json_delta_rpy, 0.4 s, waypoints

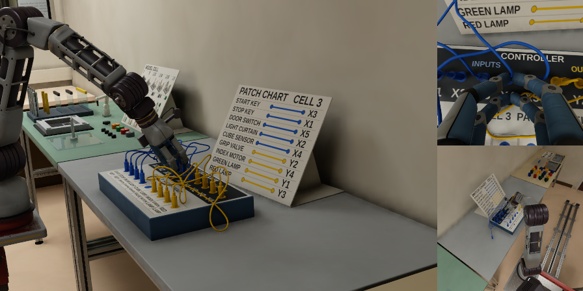R 759 -371 89, 47 2 -88, 8 -100 2, 0, tips 19 -6 145, 18 10 145, -18 5 146, -18 -5 146. Base. Camera 219 -1824 510, 41 88 -23, 90 -43 -6

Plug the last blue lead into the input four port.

{"arm": {"position": {"x": -0.5, "y": 1.6, "z": -7.3}, "rotation": {"roll": 0.6, "pitch": 1.5, "yaw": 0.1}, "thumb": {"thumb_x": 0.0, "thumb_y": 6.1, "thumb_z": -3.0}, "index": {"index_x": 0.0, "index_y": -12.0, "index_z": -5.0}, "middle": {"middle_x": 0.0, "middle_y": -11.0, "middle_z": -6.0}, "ring": {"ring_x": 0.0, "ring_y": 11.0, "ring_z": -6.0}}}
